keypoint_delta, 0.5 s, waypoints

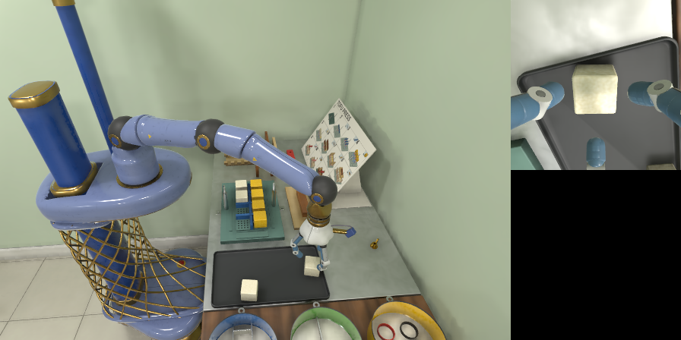R 155 740 554, 1 100 -2, -65 -1 -76, 61, tips 0 -39 147, 33 19 146, -33 19 146. Base. Camera 817, -1 60 80, 100 2 0

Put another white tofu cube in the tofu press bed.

R501531501505499503500500495t500500500i500500500m500500500 B500500500
